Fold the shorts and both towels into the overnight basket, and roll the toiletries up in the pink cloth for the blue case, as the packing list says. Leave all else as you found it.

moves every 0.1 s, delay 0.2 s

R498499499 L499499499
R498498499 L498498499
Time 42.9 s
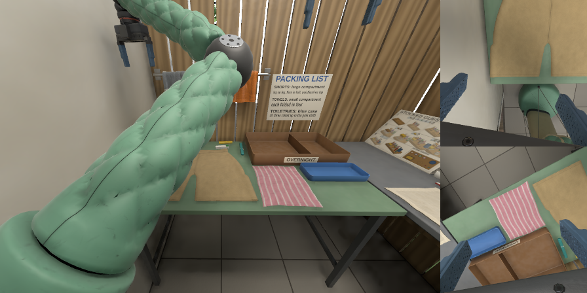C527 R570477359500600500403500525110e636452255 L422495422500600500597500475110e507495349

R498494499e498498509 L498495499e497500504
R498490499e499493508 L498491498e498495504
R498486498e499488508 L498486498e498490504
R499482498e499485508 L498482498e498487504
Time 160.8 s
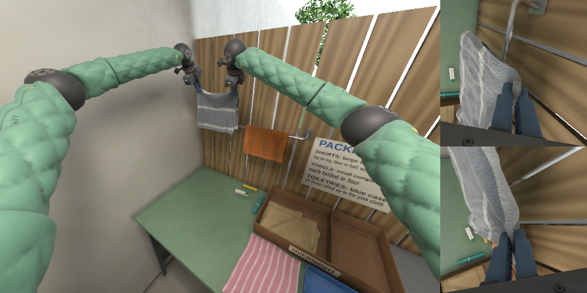C528 R523529452507581558547446570006e604532341 L474529484529584545547446570005e389511357

R516520461497500502500 L517520460497500501500e495505500
R518524468497500502500 L518524468496500502500
R519528474496500502500 L519527474496500502500
R520533475496500502500 L520532475497500502500
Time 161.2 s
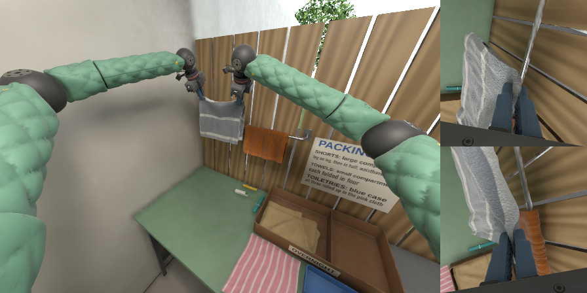C527 R528537435505583555548449571006e619541338 L480537467528587542548450572005e379512353

R519535476497500502500 L520534476497500502500
R520537476497500502500 L520536475497500502500e508510509
R519538477497500501500 L519537476497500501500e510510510
R518540478497500501500 L518539478497500501500e511511511
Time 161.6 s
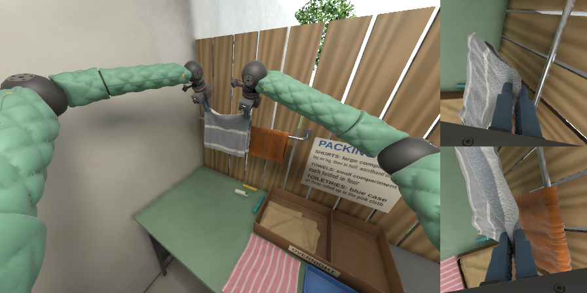C528 R536552425503586552550454574006e631551332 L488552457525589538549455574005e378514353

R517541480497500502500 L517541481497500502500
R516541483497500502500 L516542483497500502500
R514542486497500502500 L514542486497501502500
R511539489497500502500 L511539489497500502500
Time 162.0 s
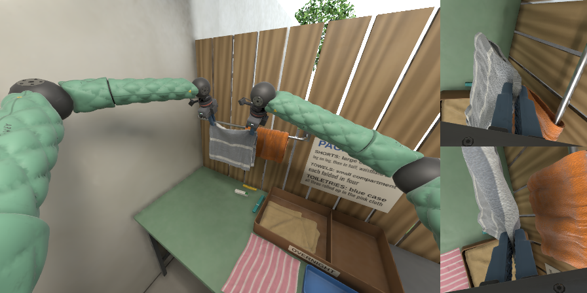C527 R543569417501588548551458575006e641562326 L495570449523591534551459576005e379517355

R510538491 L509538490498500502500e515514513
R508536492498500501500 L508536492498500501500e515512512
R508535494498500502500 L507534494498500501500
R507534496498500502500 L508533496
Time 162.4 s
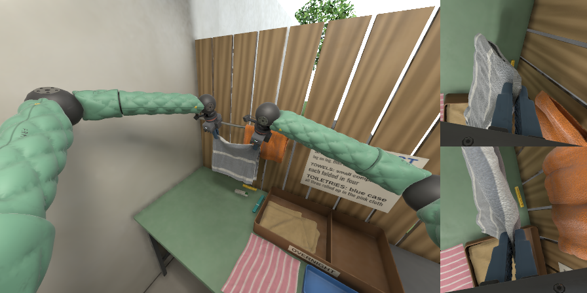C528 R548587413499589545551461577006e647573320 L499587445521593531552463577005e381523358

R507534498498500501490 L508535498499500502500
R508533500499500501500 L508532500498500502500
R508531501499500501500 L507531501
R508531501499500501500 L507529501499500501500
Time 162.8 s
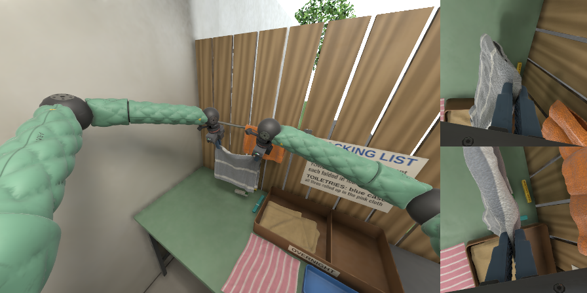C527 R550602412498590543552465578005e650582316 L502603445519594529552465578005e385528362

R506528502499500501500 L507528501499500501500e519515512
R506527502499500501500 L507527502e520514512
R507525503499500501500 L506525503499500501500
R506525503499500501500 L505524503
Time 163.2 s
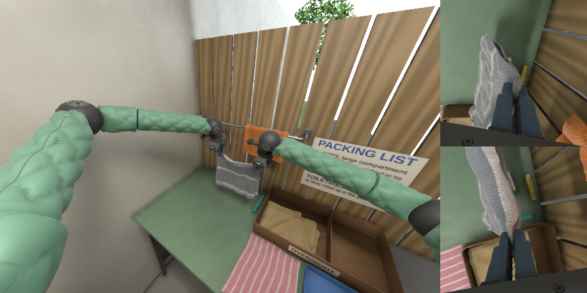C528 R553616414496591541553467578005e652588313 L505616446518595527553468579005e389533365

R505523503499500501500 L505523503499500501500
R505520503 L505520503
R504511501 L503511502
hold
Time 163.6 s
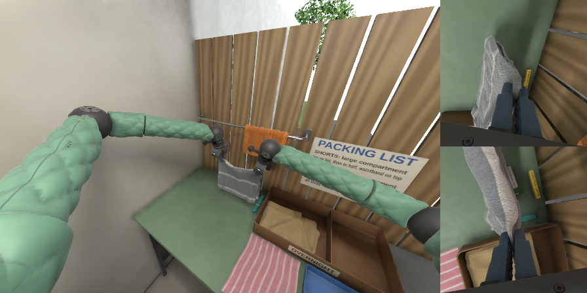C528 R555627415495592540553468579005e652594311 L507627448517595526553469579005e393538368

R500498498
hold
R500498499
hold
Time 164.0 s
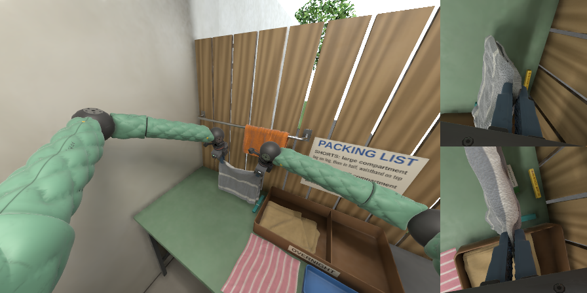C528 R556629416495592540553468579005e652595310 L507629448517595526553469579005e394540368

R500498500 L501499499
R500498500 L500499500
hold
hold
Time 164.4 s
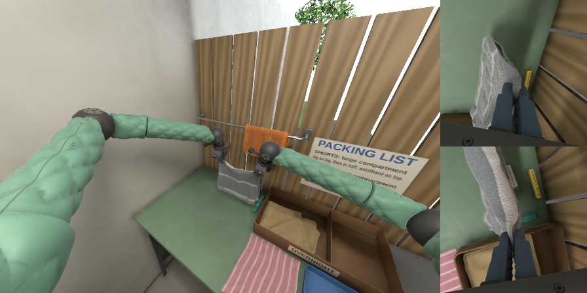C527 R556629416495592540553468579005e652595311 L508629449517595526553469579005e394540369

hold
L501498498
hold
R501499499
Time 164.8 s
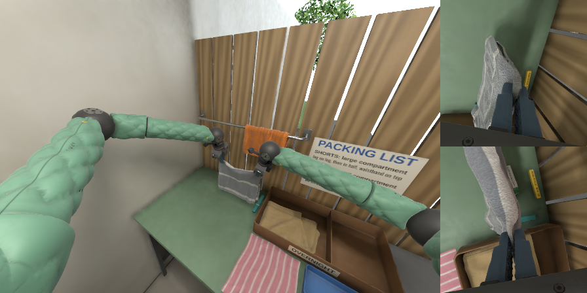C528 R555629416495592540553468579005e652595311 L507629449517595526553469579005e394540369

hold
hold
hold
hold
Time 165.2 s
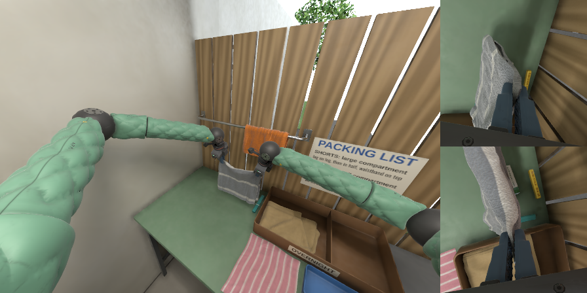C528 R556629417495592540553468579005e652595311 L507629449517595526553469579005e395540369

hold
hold
hold
hold
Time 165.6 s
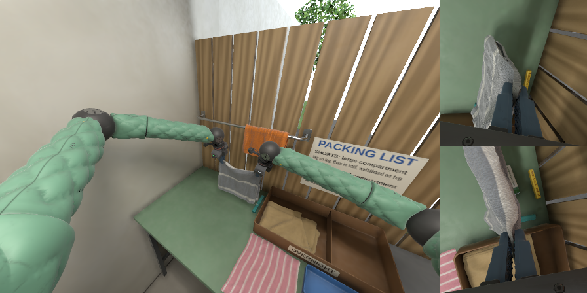C528 R556629417495592540553468579005e652595311 L507629449517595526553469579005e395540369

hold
hold
hold
hold
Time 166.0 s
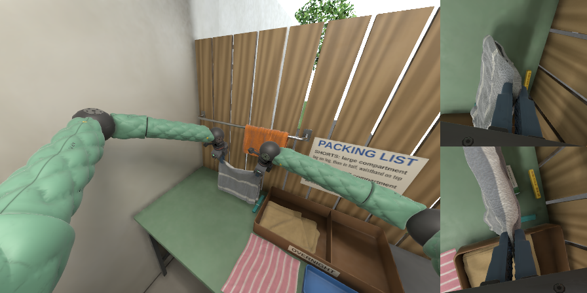C528 R556629417495592540553468579005e652595311 L507629449517595526553469579005e395540369

R499504496 L498504497
R497510495 L495510496
R496514494 L493514496499500500500
R496515493499501501500 L492514496e504511503
R496517492 L492516494e504510503
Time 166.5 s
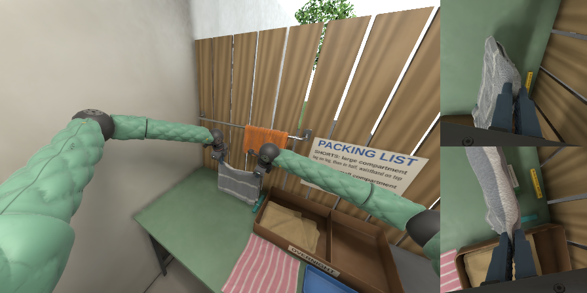C527 R555631416495592540553468579005e652596311 L506632448517595526553469579005e394541369

R495518491 L492517493
R494518490 L492518491
R494519489 L493518491
R494520488 L493519489
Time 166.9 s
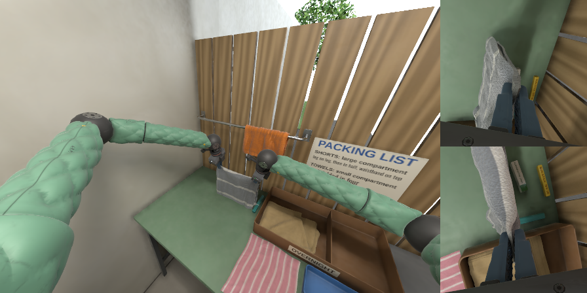C528 R553639413495592539554469579005e651601309 L503640446517595525553470579005e392544368

R494521488 L493521487
R493521487 L493521487
R491522485 L492521486
R491520484 L491521484e499511500
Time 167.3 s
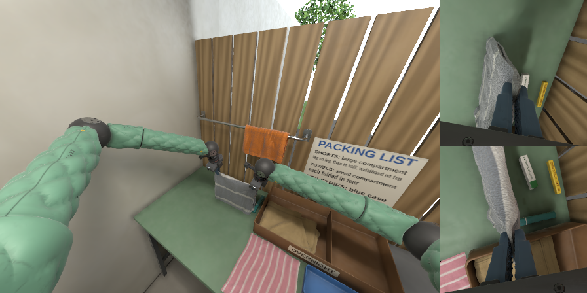C527 R550648409495592539554469579005e651606307 L500648443517595525553469579005e389548367

R490521483500500500500 L490521483500501500500e499510500
R490521482 L490520482501501500500
R489520481500500499500 L489520480
R489521480501500499500 L488520480
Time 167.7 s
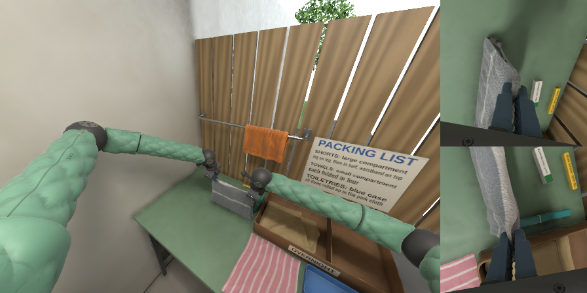C527 R546657403495592539554469579005e650611305 L496657437518595525553469579005e385551366

R488519480 L489519480500500499500
R488520479 L488520479501500499500
R488520479500500500500 L488520478
R488519479 L488519479
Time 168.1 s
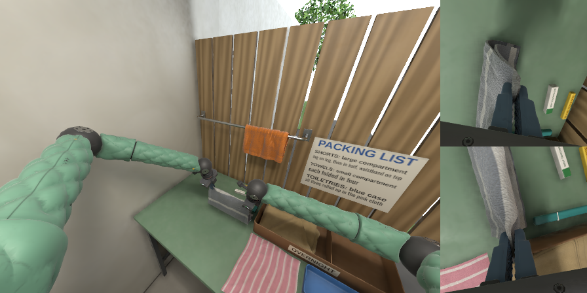C527 R541667395496591540553468578005e649617303 L491667429518595526553468578005e380555364

R488519478501500500500 L488519479e497512498
R489518480 L489517480501500500500e495510497
R489518480501500499500 L489517479e496512497
R489518480e491515497 L488518479e495513496
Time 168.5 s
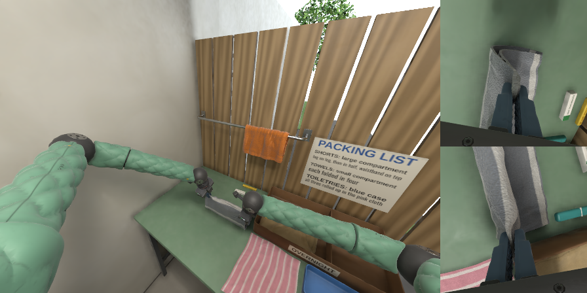C527 R536676387497591541553467578005e647623301 L486676421519594527553467578005e375560361

R489516480 L489517480501500499500e494511496
R490517481501500500500 L490518481
R491514483 L491514483
R490515482 L490513483
